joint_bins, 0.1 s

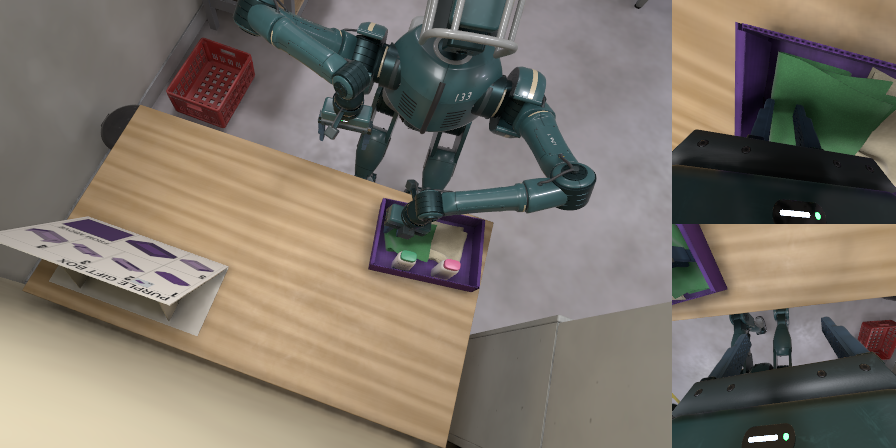R joints 147 53 -111 124 -51 92 61, 310 -193 1014, 5 1 -100, 9 -100 -1, 99. L joints 113 21 -113 100 -68 61 -103, 438 7 848, 3 -22 -98, -10 97 -22, 28. Torso joints 248. Base. Camera 853 -87 1883, -34 -6 -94, -31 95 5

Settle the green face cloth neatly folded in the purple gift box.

128 128 128 128 128 128 128 229 128 128 128 128 128 128 128 64 128 128 128 128
